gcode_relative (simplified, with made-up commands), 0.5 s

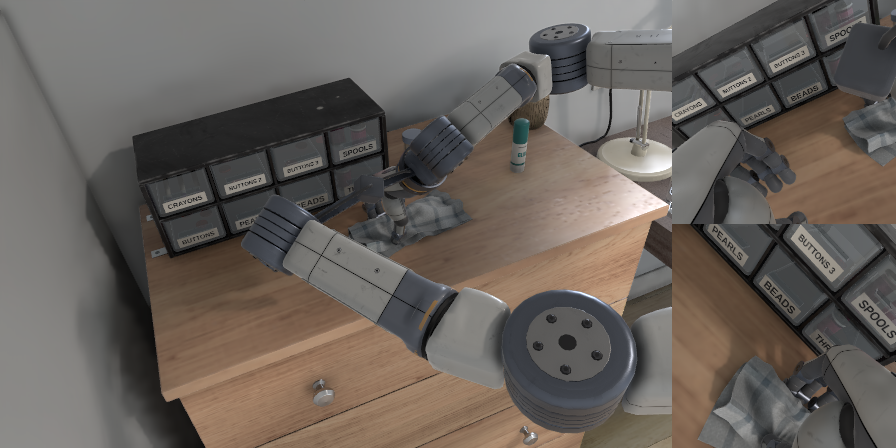R 529 -165 15, 1 -1 -100, 73 -68 2, 26, tips 16 28 123, 21 68 125, 4 69 126, -13 65 122, -28 67 109. L 602 -13 73, -10 -23 -97, -63 76 -12, 25, tips 15 -27 124, 21 -67 125, 4 -68 125, -13 -68 122, -28 -70 109. Camera 386 472 558, 26 -74 -62, -96 -24 -12

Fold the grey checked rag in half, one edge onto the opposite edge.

T1 G91 G1 X3.9 Y-4.2 Z-0.1 A0.0 B0.0 C0.0 S56.3
T1 M100 (thumb) 0.4 -18.0 0.1
T1 M100 (index) 0.0 17.2 0.1
T1 M100 (middle) 0.0 16.3 -0.1
T1 M100 (ring) 0.0 19.9 0.0
T1 M100 (little) 1.0 18.9 0.3
T2 G91 G1 X0.0 Y0.0 Z0.0 A0.0 B0.0 C0.0 S25.7
